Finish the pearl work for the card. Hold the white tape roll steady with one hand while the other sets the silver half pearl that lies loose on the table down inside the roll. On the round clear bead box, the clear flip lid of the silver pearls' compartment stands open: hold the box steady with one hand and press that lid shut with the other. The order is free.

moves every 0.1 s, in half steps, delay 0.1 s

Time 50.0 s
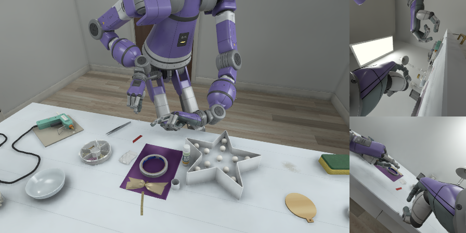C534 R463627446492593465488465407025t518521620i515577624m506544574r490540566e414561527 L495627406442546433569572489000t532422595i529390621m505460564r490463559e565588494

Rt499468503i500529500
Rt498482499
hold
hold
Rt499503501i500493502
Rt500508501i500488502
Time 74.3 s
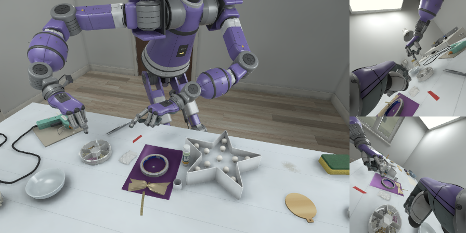C534 R429610391527594479574466442000t521544580i517548625m506543575r490540566e397545480 L477622408455581462562559552000t532422595i529391621m505460564r490463559e579587475

Re502522508 Le513518483
Re502522508 Le512518484
Re503522505 L500500500e512518484
Re503520505 Le510518485
Re503520505 Le510516485
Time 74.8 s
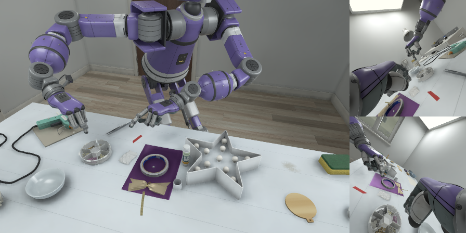C534 R430610391527594479574466442000t521544580i517548625m506543575r490540566e398550482 L477622409455581462562559552000t532422595i529391621m505460564r490463559e582592471

Re503522505 Le509516483
R500502500e503520505 L500502500e508514486
Re502518503 Le505512488
Re504514502 Le504510491
Re503512501 Le503510494
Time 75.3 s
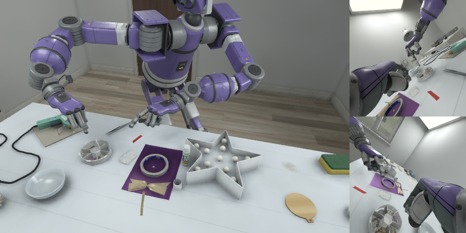C534 R429610391527594479574466442000t521544580i517548625m506543575r490540566e399555484 L477622409455581462562559552000t532422595i529391621m505460564r490463559e584596467

R500502500e503510501 Le503508494
L500502500
hold
hold
hold
